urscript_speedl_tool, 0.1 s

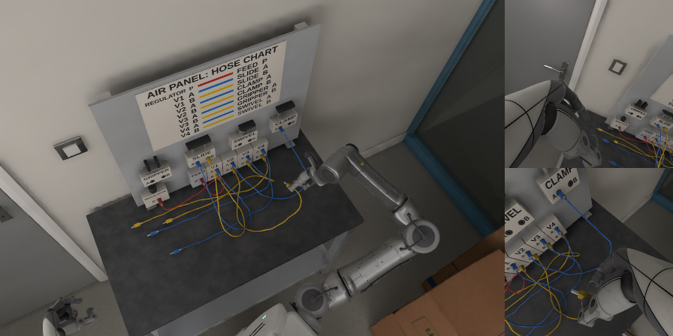R 170 1344 700, -71 66 -24, 36 64 68, 0, tips 18 40 123, 19 62 123, 7 49 68, -11 47 61. L -406 1149 245, 50 59 64, 82 -8 -57, 13, tips 16 -30 122, 18 -72 123, 7 -47 80, -11 -43 71. Base. Camera 1598, 2 87 50, 100 -2 0

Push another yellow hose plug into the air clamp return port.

speedl(in_tool([0.163, 0.189, -0.147, 0.12, 0.27, 0.58]), a=5) # right
rq_move(254) # right
set_thumb([0.000, 0.000, 0.000]) # right
set_index([0.000, 0.000, 0.000]) # right
set_middle([0.000, 0.000, 0.000]) # right
set_ring([0.000, 0.000, 0.000]) # right
speedl(in_tool([0.000, 0.000, 0.000, 0.00, 0.00, 0.00]), a=5) # left
rq_move(223) # left
set_thumb([0.000, 0.000, 0.000]) # left
set_index([0.000, 0.000, 0.000]) # left
set_middle([0.000, 0.000, 0.000]) # left
set_ring([0.000, 0.000, 0.000]) # left
set_base([0.000, 0.000, 0.00])
